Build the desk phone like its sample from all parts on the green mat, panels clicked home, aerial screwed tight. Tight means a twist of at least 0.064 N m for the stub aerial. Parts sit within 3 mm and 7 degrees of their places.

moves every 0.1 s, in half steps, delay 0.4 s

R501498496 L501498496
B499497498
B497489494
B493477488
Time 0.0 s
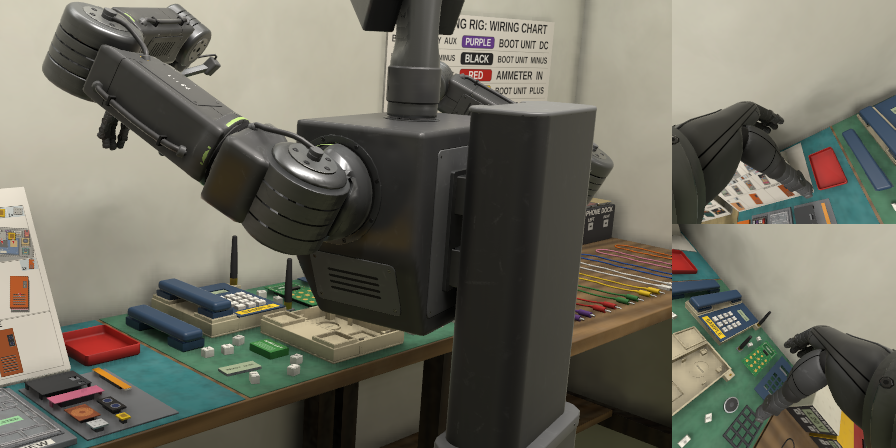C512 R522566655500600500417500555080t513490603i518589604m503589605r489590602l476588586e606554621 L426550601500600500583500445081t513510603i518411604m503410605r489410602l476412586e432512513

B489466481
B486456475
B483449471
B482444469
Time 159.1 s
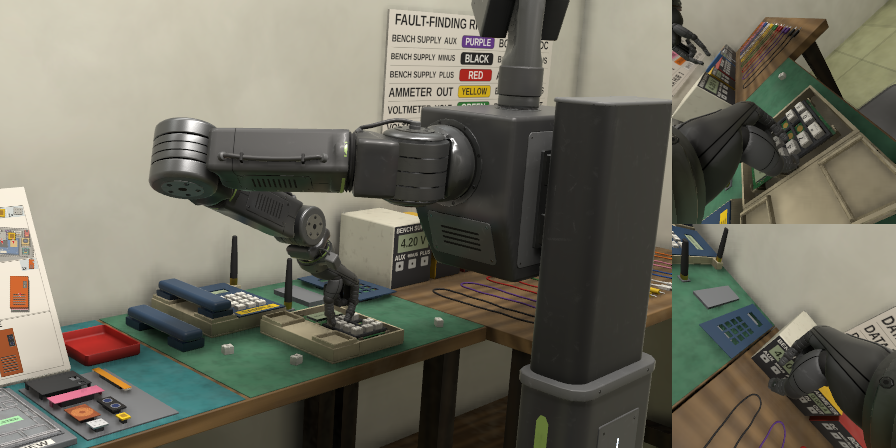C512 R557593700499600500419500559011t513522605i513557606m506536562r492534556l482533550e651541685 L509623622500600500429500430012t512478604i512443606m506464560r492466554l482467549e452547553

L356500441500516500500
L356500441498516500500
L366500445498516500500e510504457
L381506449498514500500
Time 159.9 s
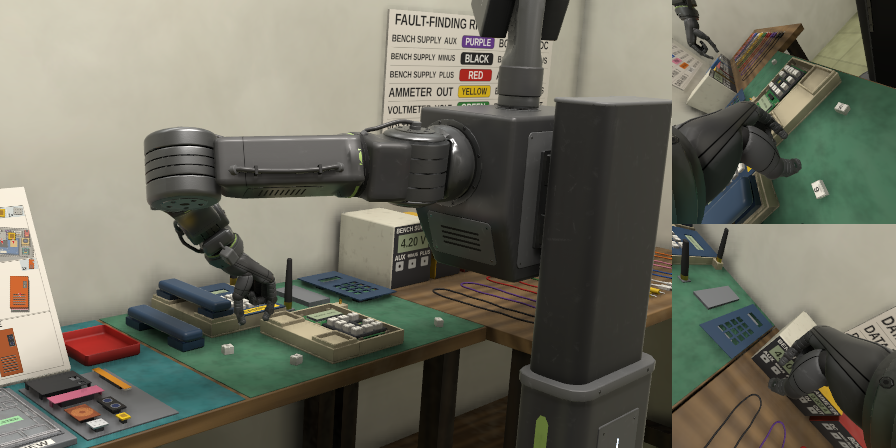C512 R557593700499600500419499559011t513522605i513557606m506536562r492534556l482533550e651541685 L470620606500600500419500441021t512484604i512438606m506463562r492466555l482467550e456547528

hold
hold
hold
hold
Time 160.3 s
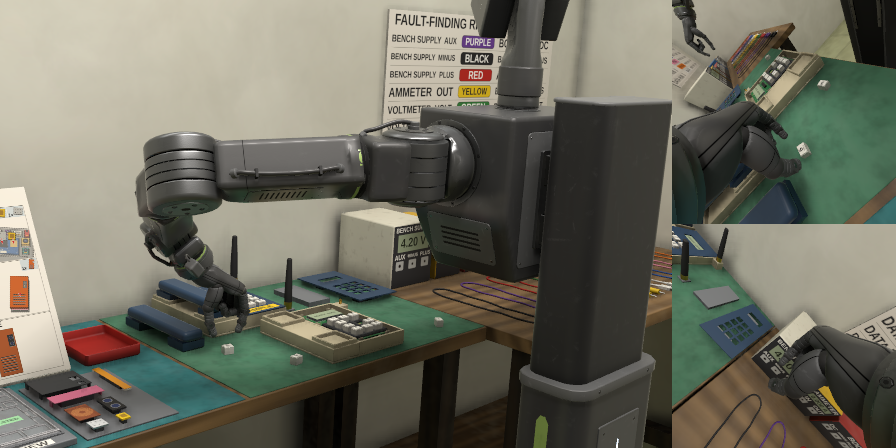C512 R556593700499600500419500559011t513522605i513557606m506536562r492534556l482533550e651541685 L462625603501600500418501443021t512484604i512438606m506463562r492466555l482467550e456549527

hold
L505510495500504500500t500498500i500502499
L510522490500508500500t501494500i501507499m500500499r500500499l501500499
L510530490t500498500i500503500m499500500r499500500l501500500
L507530493t500498500
L503520496t500494499i500504499m500500498r500499498l500500499
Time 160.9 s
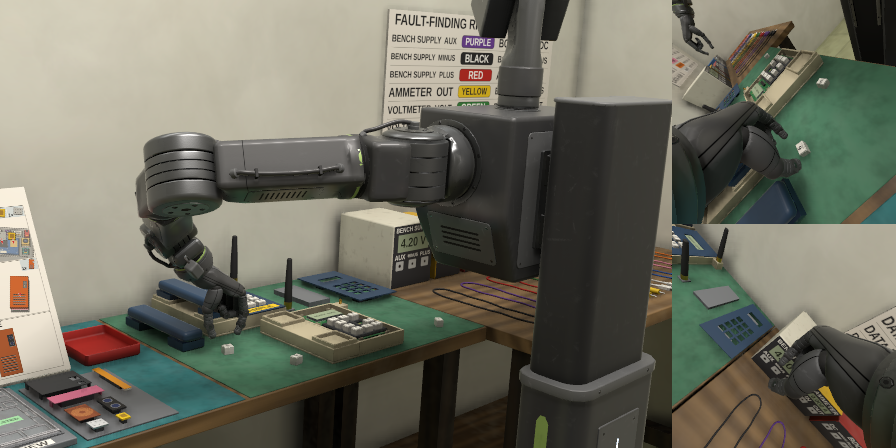C512 R557593700499600500419500559011t513522605i513557606m506536562r492534556l482533550e651541685 L461625603500600500418500443021t512484604i512438606m506463562r492466555l482467550e456549527

Lt500496500i500504500m500500501r501500500l500500501
L500502498t500497500i500504500m500500501r500500501l500500501
Lt500497501i500503501l500500501
Li500504500
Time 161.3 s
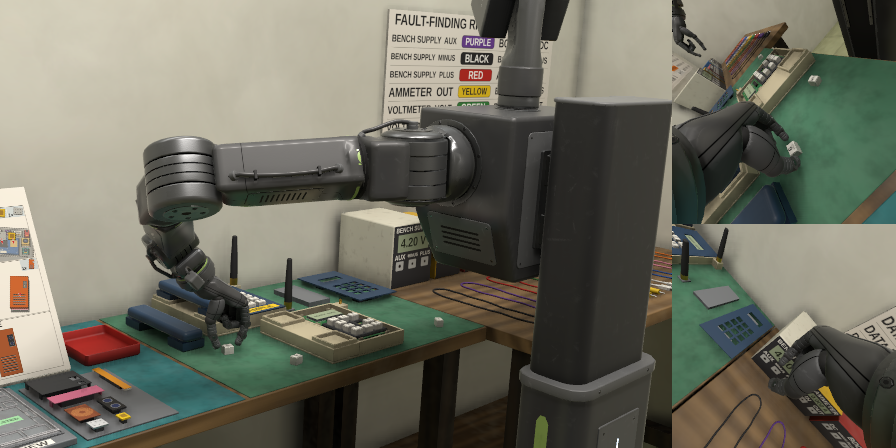C512 R557593700499600500419500559011t513522605i513557606m506536562r492534556l482533550e651541685 L463630601500600500416500446015t513480604i513442605m505463562r491467555l482467550e456550528

Lt500496500i500505500
Lt500498500i500503500
Lt500494498i501506498m500500499r500500499l500500499
Lt500493498i501507498m500500497r500500497l501500498
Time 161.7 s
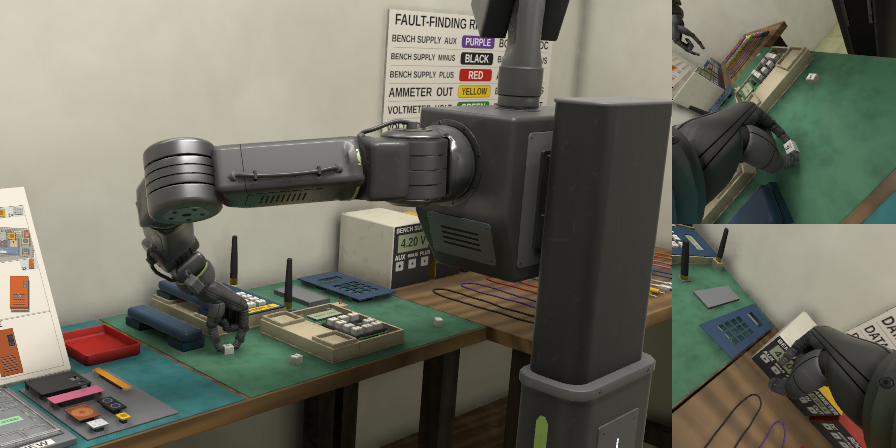C512 R557593700499600500419500559011t513522605i513557606m506536562r492534556l482533550e651541685 L463631601500600500416500446008t513475605i513446606m505464562r491466556l482467550e456551529

L500496498t500491498i501508498
L502480498m500500497r500500497l501500498
L504460501t501492498m500500497l500500498
L519434508r500500498l500500498e503474486
L539420519500498500500e499470492
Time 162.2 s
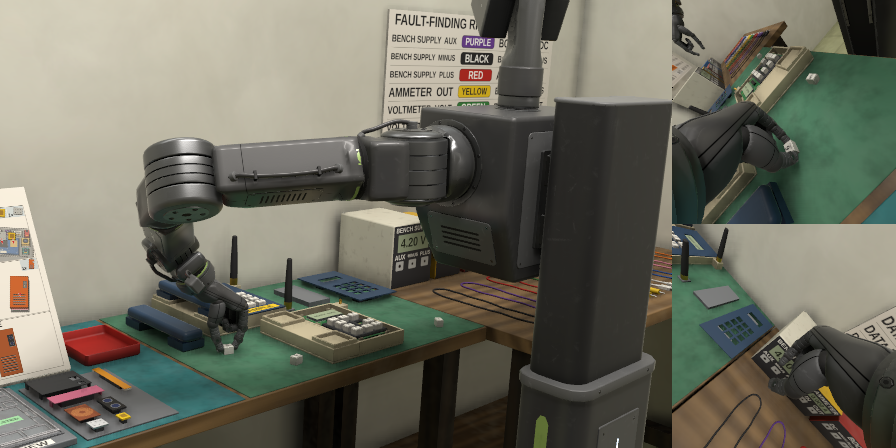C512 R557593700499600500419500559011t513522605i513557606m506536562r492534556l482533550e651541685 L463631601500600500416500446006t513474605i513449606m505463561r491466554l482467549e456551529

L574434538500492500500m500500498r500499498l500499499e497474508
L604462552500488500500e493482529
L627486562500486500500e486486554
L634496566500486500500e483488572
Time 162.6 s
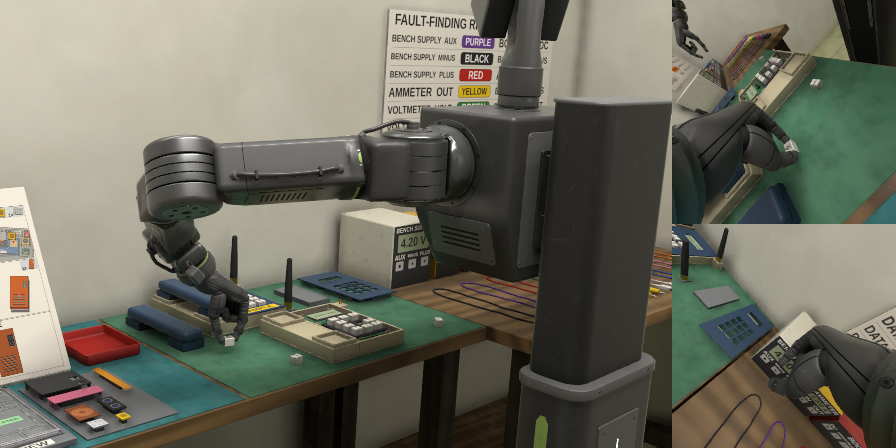C512 R556593700499600500419500559011t513522605i513557606m506536562r492534556l482533550e651541685 L463626602500600500416500446005t512474605i513448606m505463558r492466552l482467547e456549527

L638498566500484498500e483486590
L638498566502484498500e487478612
L638500566502484498500
L635500564502486498500
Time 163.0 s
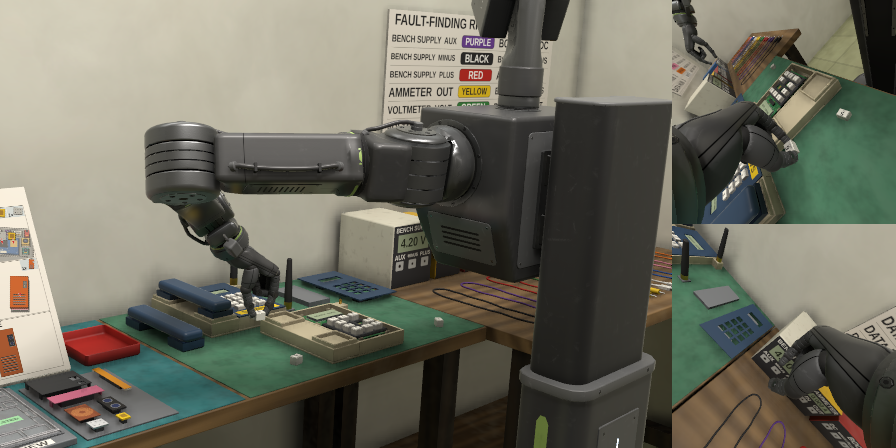C512 R557593700499600500419500559011t513522605i513557606m506536562r492534556l482533550e651541685 L478617609499600499419499442005t513474605i513448606m505463556r492466550l482466546e455545530

L618502554502488498500
L598506545502490498500
L566514529
L540522516502496498500
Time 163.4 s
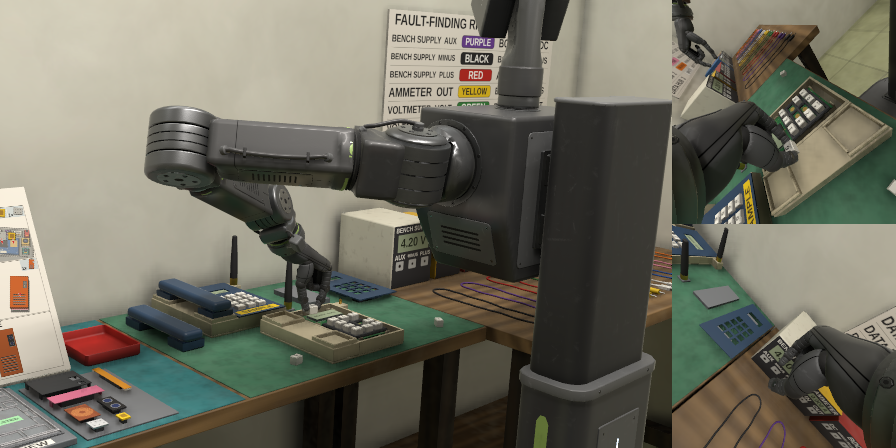C512 R557593700499600500419500559011t513522605i513557606m506536562r492534556l482533550e651540685 L499617621499600499424498435005t513474605i513448606m505463556r492466550l482466546e453542547

L517528505
L508530501
L502522498
hold
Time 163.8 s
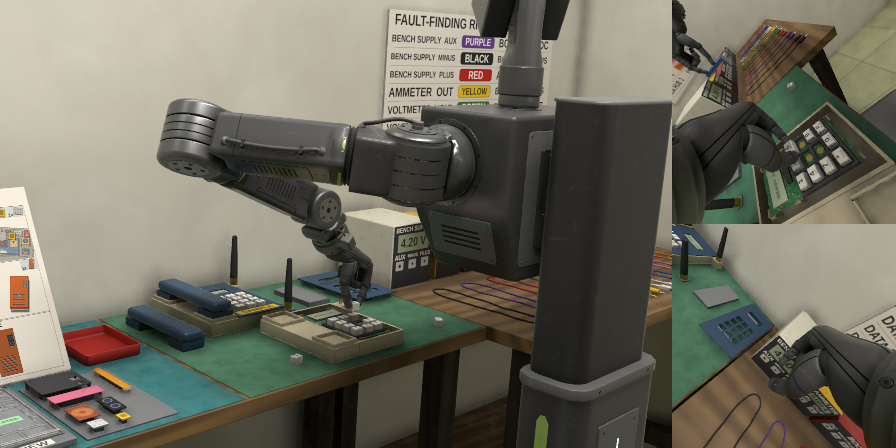C512 R557593700499600500419500559011t513522605i513557606m506536562r492534556l482533550e651540685 L516618629499600499428498430005t513474605i513448606m505463556r492466550l482466546e454542565

hold
hold
hold
hold
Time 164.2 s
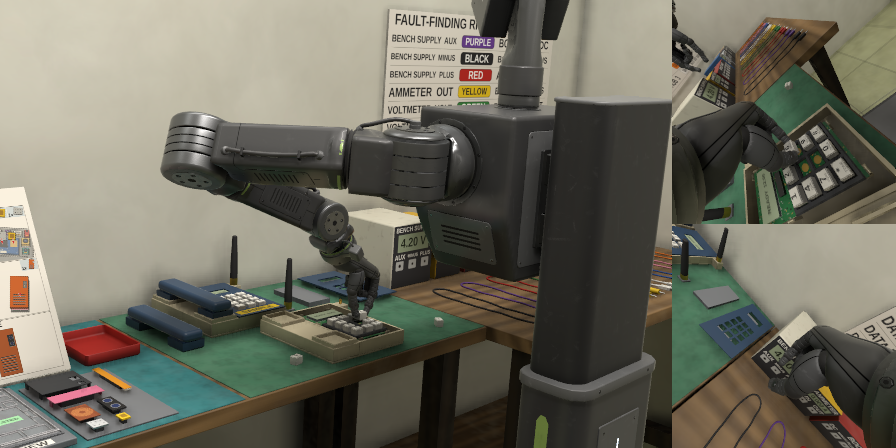C512 R557593700499600500419499559011t513522605i513557606m506536562r492534556l482533550e651540685 L519623630500600499429499430005t513474605i513448606m505463556r492466550l482466546e454547568

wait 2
L500500498502500498500
L500504498
L500508498t501495499i501506498l500500499
Lt500498500i500502500l500500499
L500504498t500501500i500499500l500500501
Lt500501500i500499500l500500501
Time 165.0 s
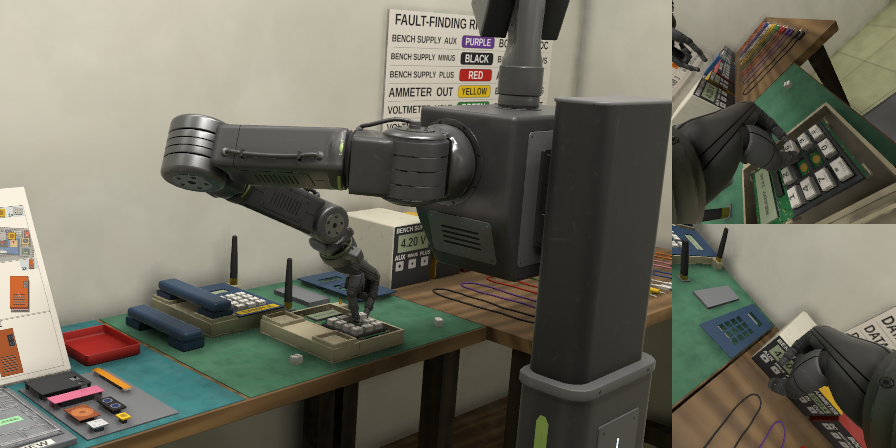C512 R557593700499600500419500559011t513522605i513557606m506536562r492534556l482533550e651540685 L519623630500600500429500430005t513474605i513448606m505463556r492466550l482466546e454547567

Lt500502500i500498500
Lt500502500i500497500
Lt500504500i499495500m500500501r500500501
Lt500502499m500501503r500500503l501501502
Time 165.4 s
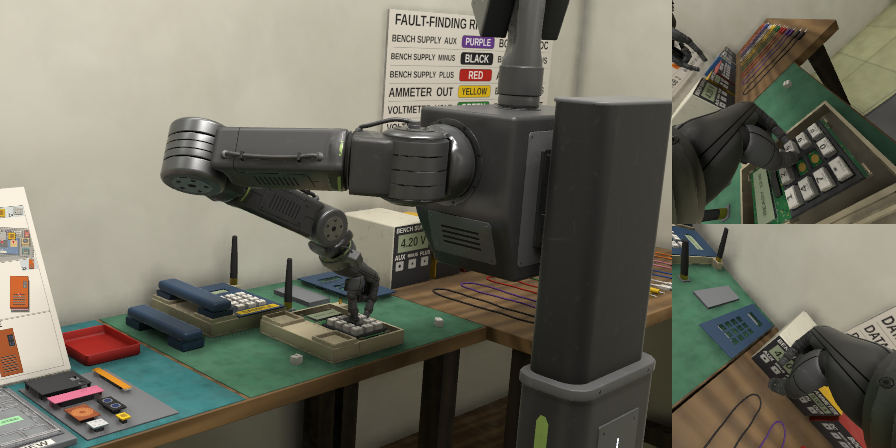C512 R557593700499600500419500559011t513522605i513557606m506536562r492534556l482533550e651540685 L519625630500600500429500430007t513475605i513448606m505463556r492466550l482466545e454548567

Li500498499m500500504
Li500500499m500500504r500500503l501501502
L499496496m500500502
L496482491500498500500i500501500m500500502r500500502l500500501
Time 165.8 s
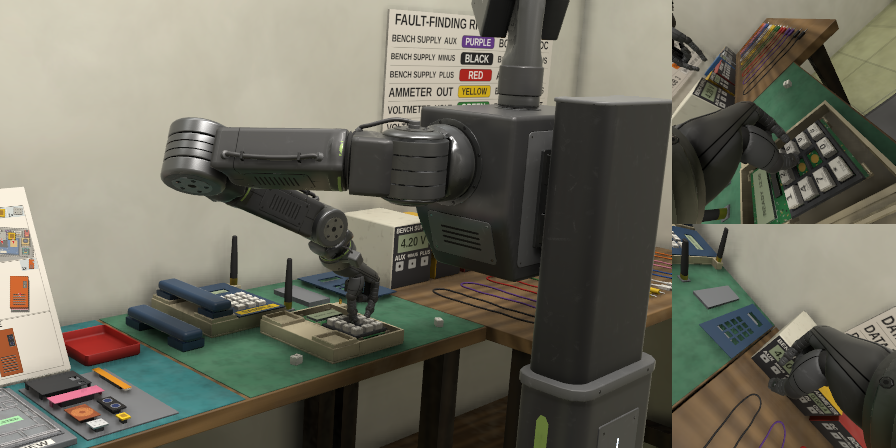C512 R557593700499600500419500559011t513522605i513557606m506536562r492534556l482533550e651540685 L519625630500600500429500430011t512477605i513444606m505463556r492466550l481466546e454548567

L488468479m500500502l500500501
L466470453500492500500l500500501e490470435
L445480425500488500500t500503500i500497500r500500501e489478394
L425492403500484500500t500506500i500494500e492500344
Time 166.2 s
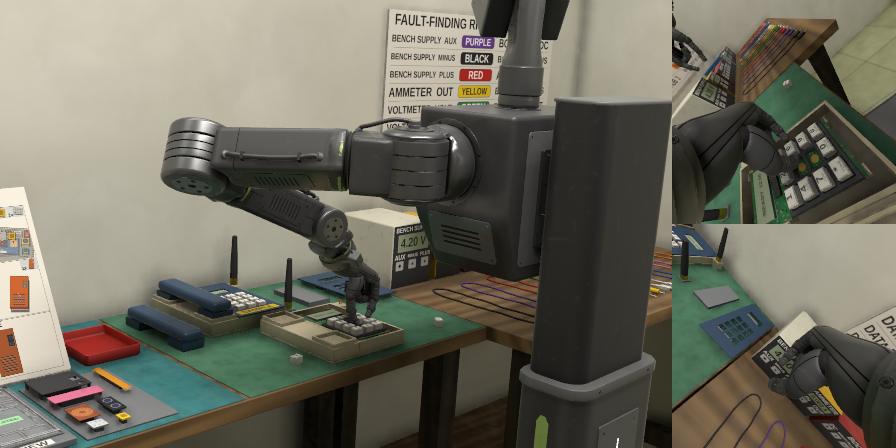C512 R557593700499600500419500559011t513522605i513557606m506536562r492534556l482533550e651540685 L519625630500600500429500430013t512478604i513443605m505464561r492466553l482468548e454548567

L417498389500482500500e508518314
L414502384498480500500e529530302
L414502382498480500500e550524306
L420504392498482500500
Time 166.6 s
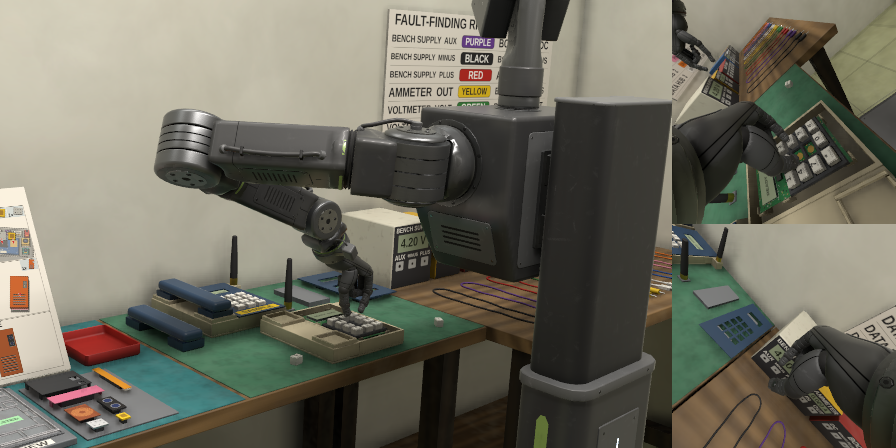C512 R557593700499600500419500559011t513522605i513557606m506536562r492534556l482533550e651541685 L514620625500600500432500427013t512479604i513443605m505464562r492466555l482468549e453545558

L432508406498486500500
L453522434498490502500
L472532462
L487530483
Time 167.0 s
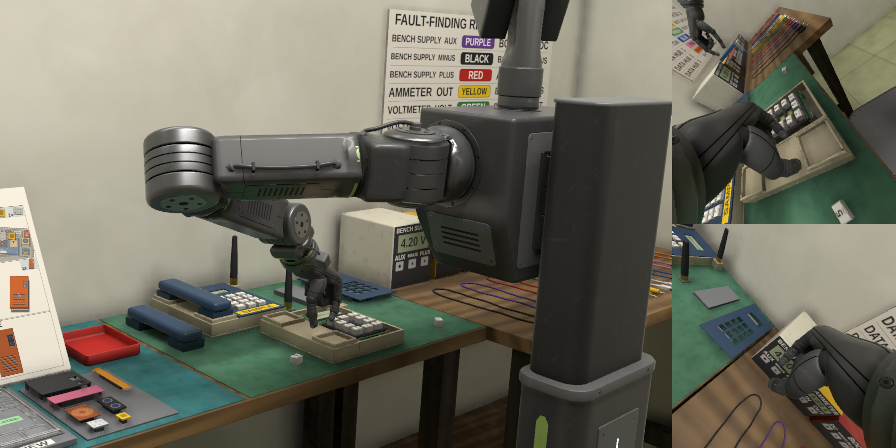C512 R557593700499600500419499559011t513522605i513557606m506536562r492534556l482533550e651541685 L500620606500600501440501420021t512484604i513437605m505464562r492466555l482468550e456548526

hold
hold
hold
hold
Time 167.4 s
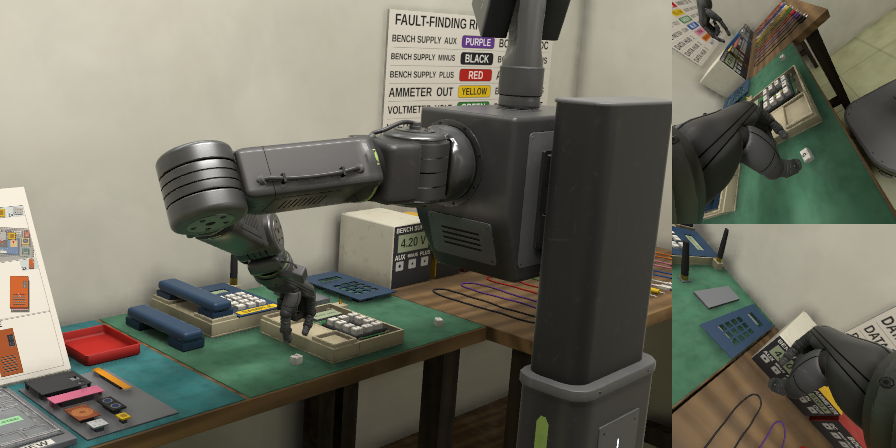C512 R557593700499600500419499559011t513522605i513557606m506536562r492534556l482533550e651540685 L491623594500600501445501416021t512484604i513437605m505464562r492466555l482468550e465549509

hold
hold
L507510497500502500500t500495500i500505500
L511522496t500496500i500505499m500500499
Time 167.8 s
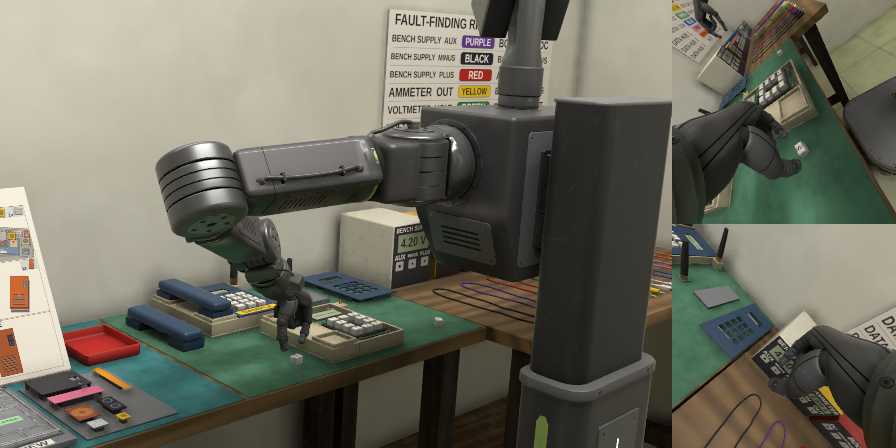C512 R557593700499600500419500559011t513522605i513557606m506536562r492534556l482533550e651540685 L490625593500600500446500416021t512484604i513437605m505464562r492466555l482468550e465550509

L511530496t500499500i500502500m500499500
L509530498t500497500i500504500m500499500
L504520499t500497500m500500501
Li500505500
Lt500496500i500505500
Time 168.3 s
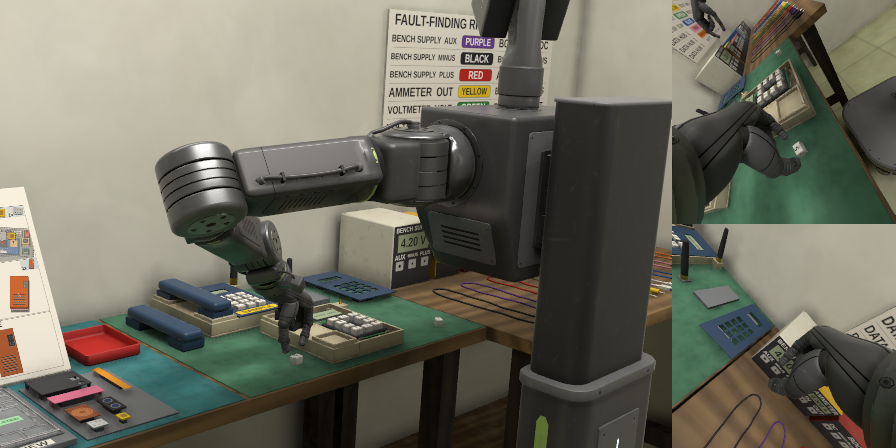C512 R557593700499600500419500559011t513522605i513557606m506536562r492534556l482533550e651540685 L491627593500600500445500416016t512481604i513441605m505464562r492466555l482468550e464550510

Li500505500
Lt500496500i500505500
Lt500497500i501505500
Lt500499500i500503499m500500499
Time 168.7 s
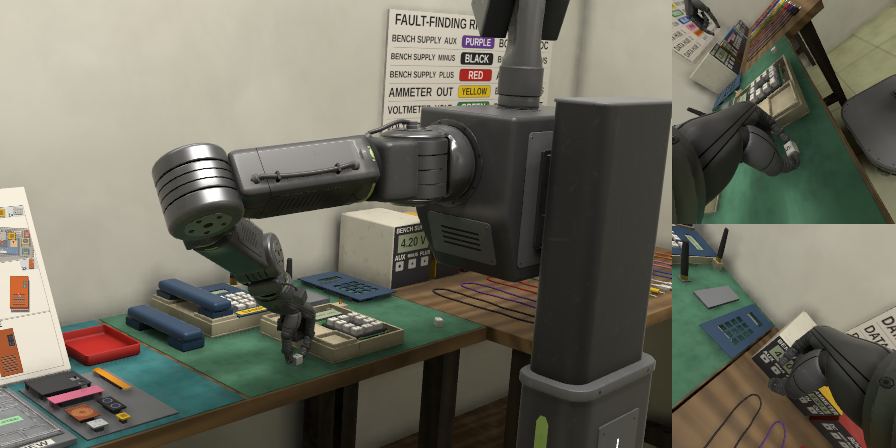C512 R557593700499600500419500559011t513522605i513557606m506536562r492534556l482533550e651540685 L492631593500600500445500417012t513478604i513444605m505463563r492466555l482468550e463551512

Lt501495499i501506498m500500498r500500498l500499499
Lm500500497l501500498
L500496498t501492498i501506498r500500498l501500498
L500480498m500500497r500500498l501500498
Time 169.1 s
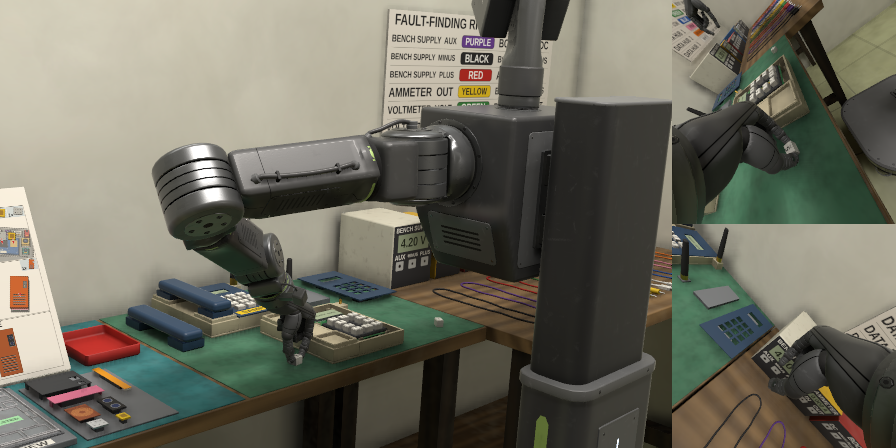C512 R557593700499600500419499559011t513522605i513557606m506536562r492534556l482533550e651540685 L492631593500600500445500417007t513476604i513449606m505463563r492466555l482468550e463551512

L502456500r500500498
L512428514500502500500t500494498m500500497r500500498l500499498
L524410533500506500500
L547428566500512500500
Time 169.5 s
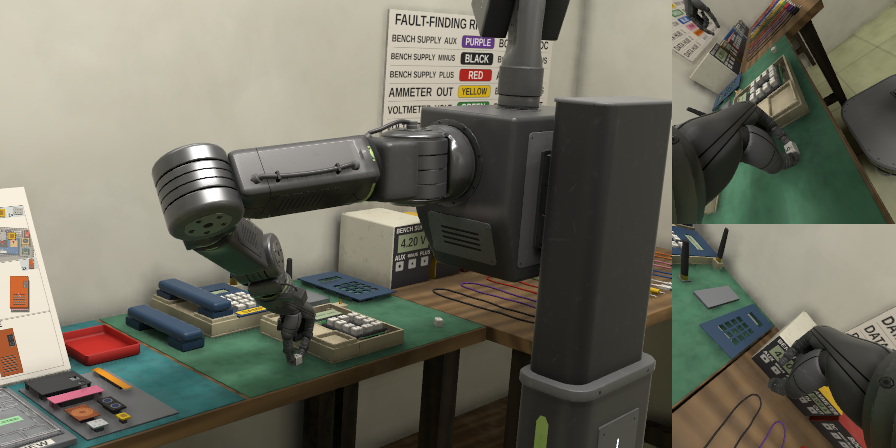C512 R557593700499600500419500559011t513522605i513557606m506536562r492534556l482533550e651540685 L492631593500600500445500417007t513476604i513450605m505463560r492466553l482467548e463551512

L568458596500518500500m500500499r500499498l500499499
L582484617500522500500
L587494624502522498500
L583500611502520498500
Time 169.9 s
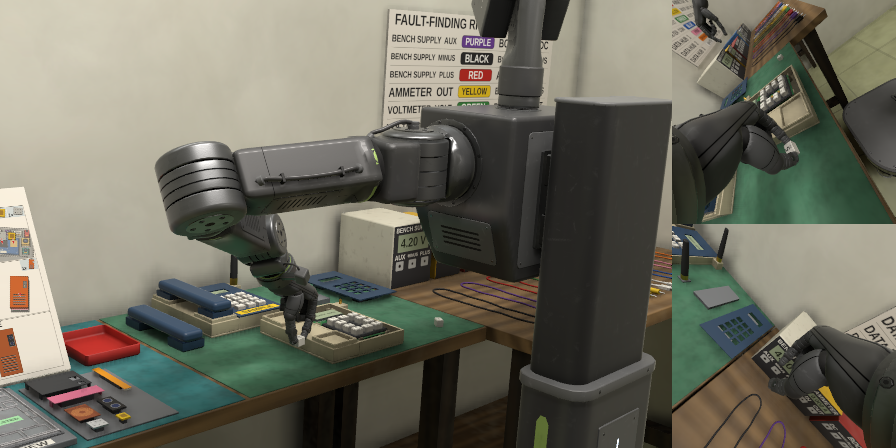C512 R557593700499600500419499559011t513522605i513557606m506536562r492534556l482533550e651540685 L493621595500600500444500417006t513475604i513450605m505463557r492466551l482467546e464549510

L570504592502518498500
L550512562
L530522538
L513530517
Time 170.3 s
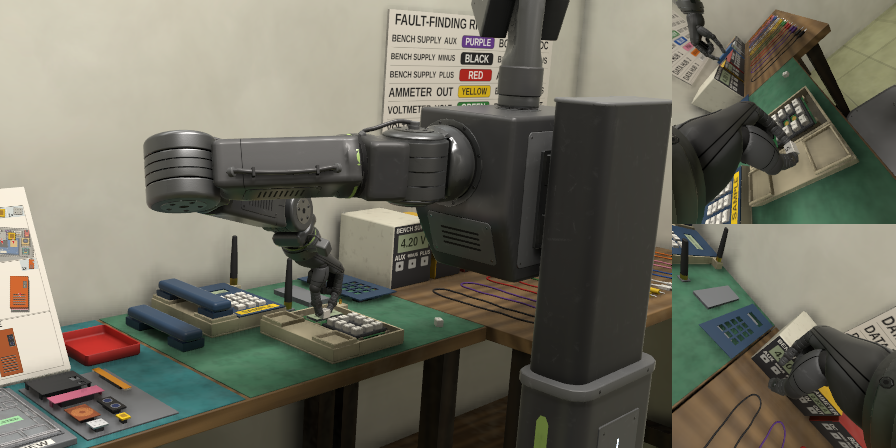C512 R556593700500600500419500559011t513522605i513557606m506536562r492534556l482533550e651540685 L504616612500600499435499424006t513475604i513450605m506463556r492465549l482466545e454548535

L505530505
L502522498
hold
hold
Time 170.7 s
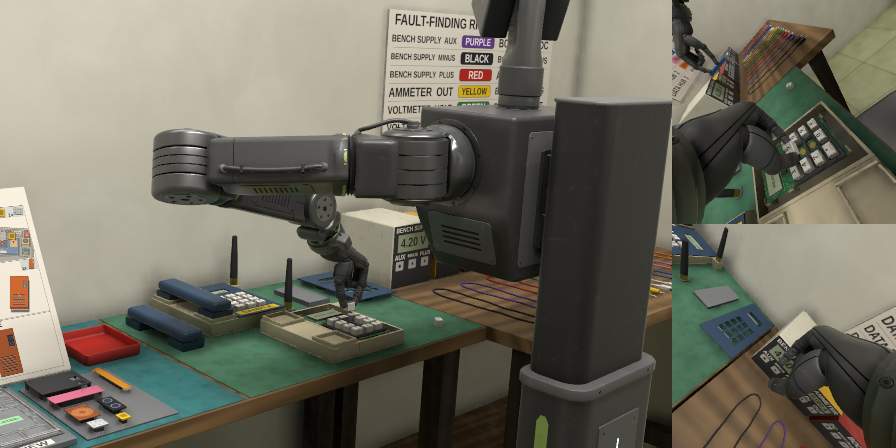C512 R557593700499600500419499559011t513522605i513557606m506536562r492534556l482533550e651541685 L514617625500600499430500429006t513475604i513450605m506463556r492465549l482466545e453551554

L500500498
hold
hold
hold
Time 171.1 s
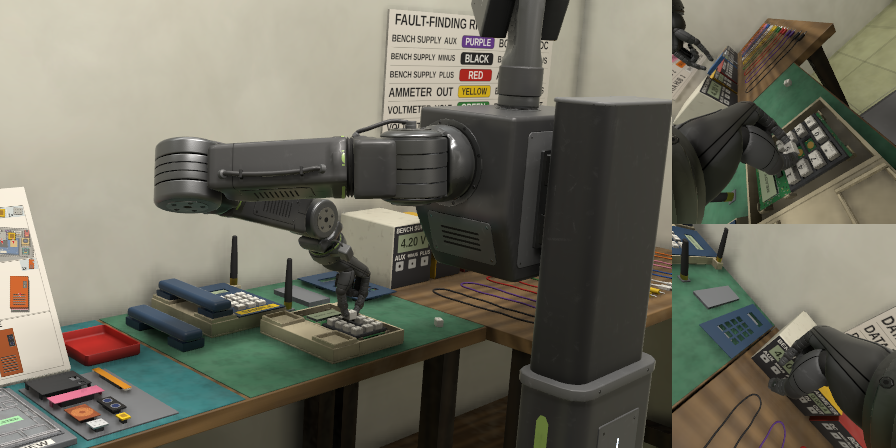C512 R557593700499600500419499559011t513522605i513557606m506536562r492534556l482533550e651541685 L514621626500600500430500429006t513475604i513450605m506463556r492465549l482466545e453554556

L500500498500502500500
L502502498
L502504498
L502506498t501495499i501505499
L500506498t500498500i500502500
Lt500501500i500499500
Lt500501500
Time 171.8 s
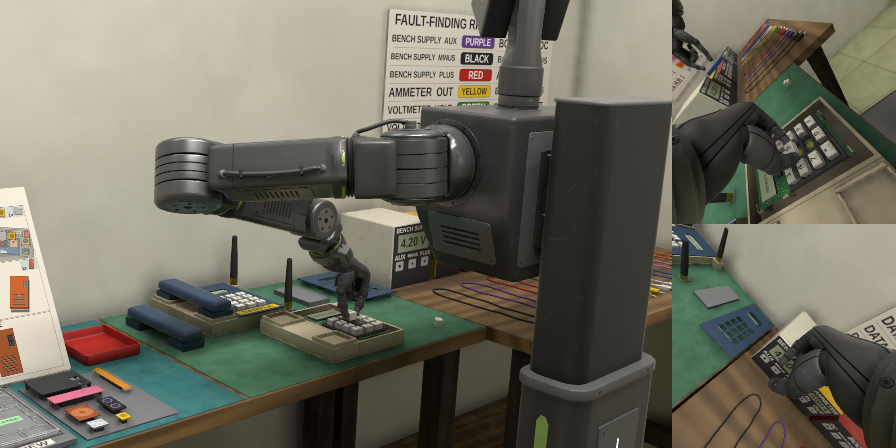C512 R557593700499600500419500559011t513522605i513557606m506536562r492534556l482533550e651541685 L514622626500600500429500430006t513475604i513450605m506463556r492465549l482466545e453554556

Lt500502500i500498500
Lt500503500i500498500
hold
Lt500503500
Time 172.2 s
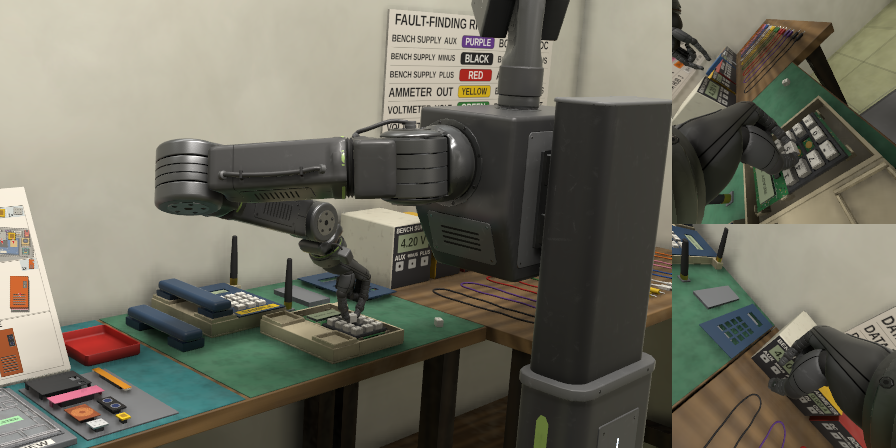C512 R557593700499600500419500559011t513522605i513557606m506536562r492534556l482533550e651541685 L514623626500600500429500430007t513476604i513449606m506463556r492465549l482466545e453554556

Li499498500
hold
L502498498
L511490504500504500500
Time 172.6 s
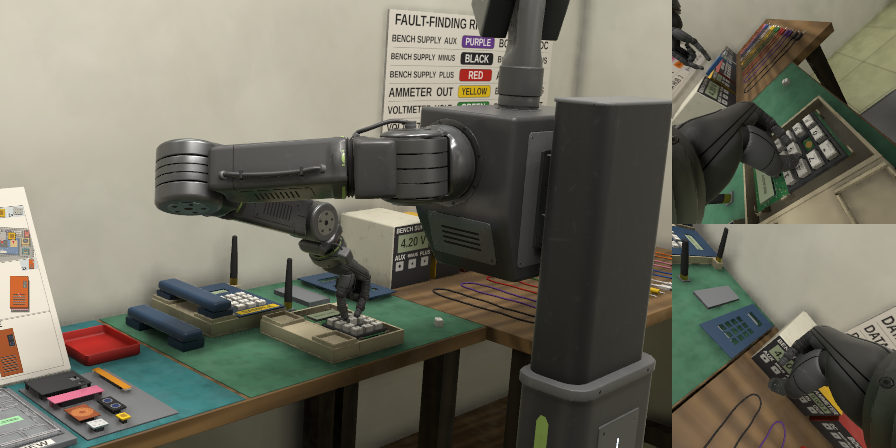C512 R557593700499600500419499559011t513522605i513557606m506536562r492534556l482533550e651541685 L514623626500600500429500430010t512478604i513447605m506463556r492465549l482466545e453554556

L528482513500510500500i500498500
L557482531500522500500t500498500e510492575
L587490549500534500500t501500500i499493500e523492616
L608496563500542500500t500504500i499490500m500501502r500500502l500501502
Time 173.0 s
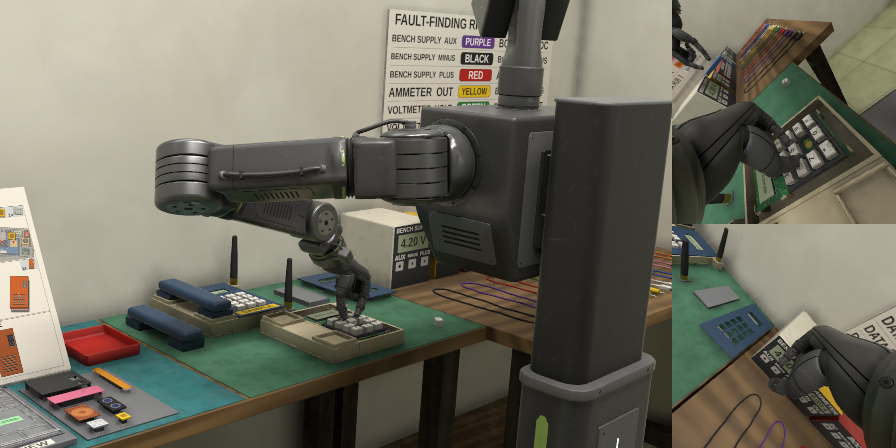C512 R557593700499600500419500559011t513522605i513557606m506536562r492534556l482533550e651541685 L514623626500600500429500430012t512480604i513447605m506463556r492465549l482466545e453554556

L621498569502548500500i500493500m500501503
L627498570502550500500m500500505l500501503
L627498570502550500500r500500502l501501502
L616500564502546498500m500499503l501501502
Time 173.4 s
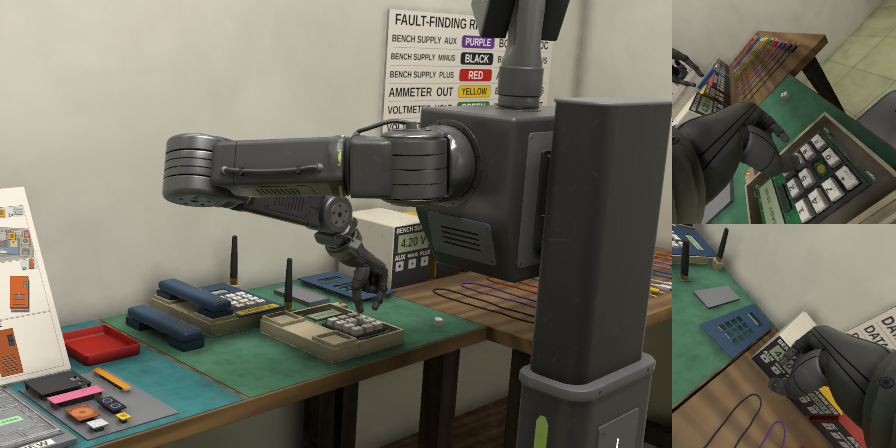C512 R557593700499600500419500559011t513522605i513557606m506536562r492534556l482533550e651541685 L524620632500600499420500440014t513479604i512443605m506463556r492465549l482466545e454553566

L602504555502540498500r500500502l500500501
L570518537502528498500l500500501e563528565
L541532520r500500502l500500501
L517528507l500500501
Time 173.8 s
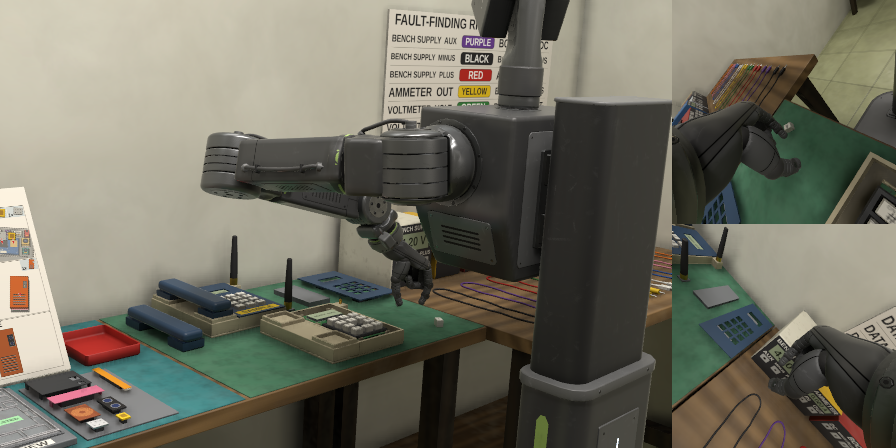C512 R557593700499600500419500559011t513522605i513557606m506536562r492534556l482533550e651541685 L544620644499600499407499464020t512483604i513437605m506464561r492465552l482467548e465555591

Lr500501501
L500504498
Lr500501501
hold
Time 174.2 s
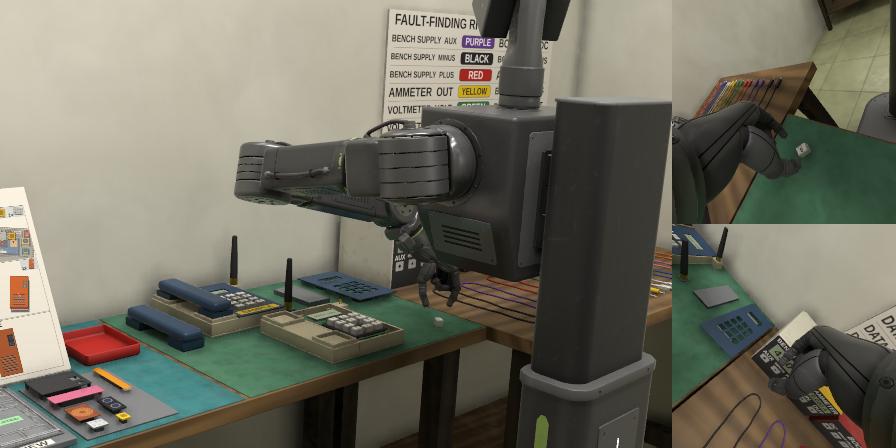C512 R557593700499600500419500559011t513522605i513557606m506536562r492534556l482533550e651540685 L556624651500600500402500479021t512483604i513437605m506463562r492465554l482467549e476559604

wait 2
L501510494500510500500t500496500i500504500
L504520491500518500500
L504530491500518500500i500504500
L503530492t500497500i500504500
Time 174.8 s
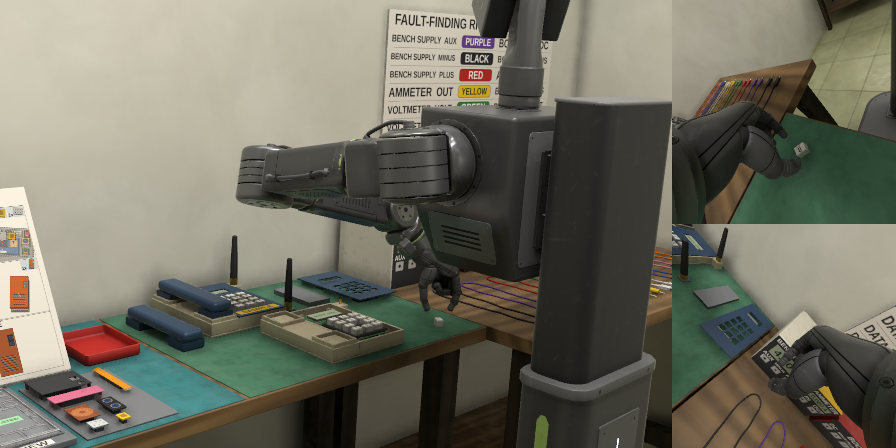C512 R557593700499600500419499559011t513522605i513557606m506536562r492534556l482533550e651541685 L556625651500600500402500479021t512483604i513437605m506463562r492466556l482467550e477561605

L501522494i500504500
Lt500497500i500504500
Lt500497500i500504500
Lt500497500i500504500
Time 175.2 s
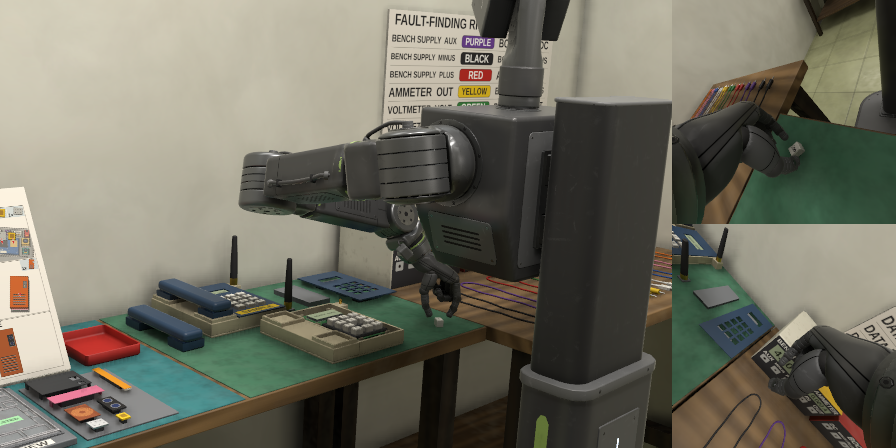C512 R557593700499600500419500559011t513522605i513557606m506536562r492534556l482533550e651541685 L556629650500600500401500487015t512480604i513441605m506463562r492466556l482467550e478563605

Lt500497500i500504500
Lt500497500i500505500
Lt500497500i501505500
Lt500497500i501505500
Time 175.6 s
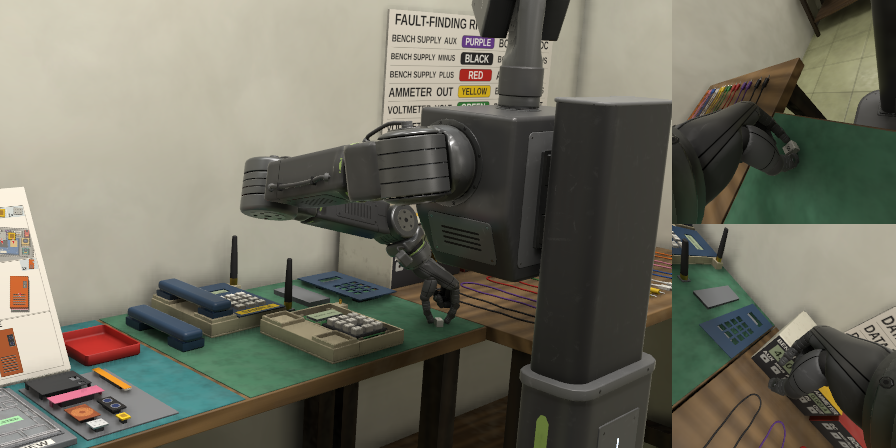C512 R557593700499600500419499559011t513522605i513557606m506536562r492534556l482533550e651541685 L556631650500600500401500488009t513476604i513446605m506463562r492466556l482467550e478565605

Lt500499500i500503499
Lt501495499i501506498m500500498r500500498l500500499
Lm500500497l501500498
L500496498t501492498i501506498r500500497
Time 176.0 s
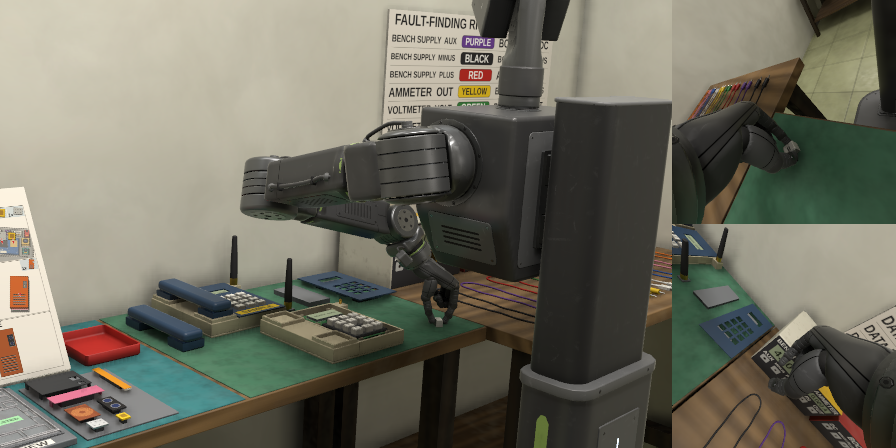C512 R557593700499600500419499559011t513522605i513557606m506536562r492534556l482533550e651541685 L556631650500600500401500488005t513474604i513451606m506463562r492466556l482467550e478565605

L500480498m500500497l501500498
L497458495500502500500r500500498l500500498
L477438483500514500500t500494498m500500497r500500498
L454430465500528500500e462464473
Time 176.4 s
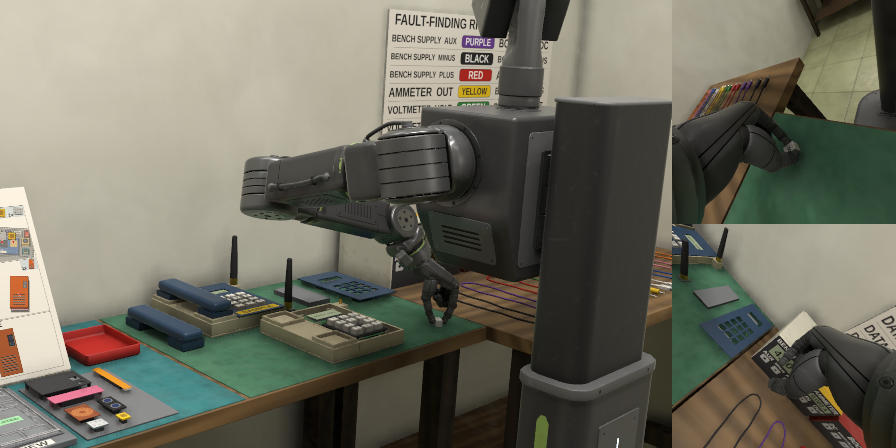C512 R557593700499600500419500559011t513522605i513557606m506536562r492534556l482533550e651541685 L556631650500600500401500488004t513474604i514452605m506463560r492466554l482467548e478565605

L425444445500548500500e451472456
L402466427500566500500r499499499l500499499
L389484418498578500500
L384494415498582500500e458494443
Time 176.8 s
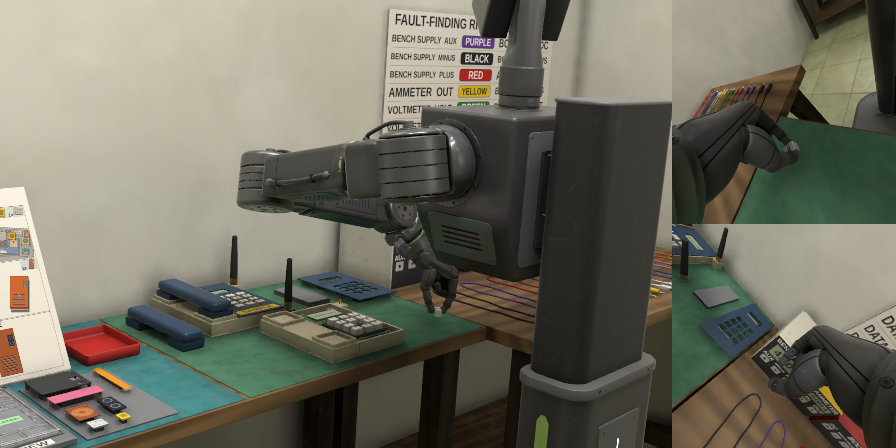C512 R557593700499600500419499559011t513522605i513557606m506536562r492534556l482533550e651541685 L555624649500600500400500491004t513473604i513452605m506463557r492466551l482467546e477563604

L385498416498582500500e464468455
L389498418498578502500e470440466
L407502430498566502500e478434478
Re498496502 L429506446498550502500e488444490
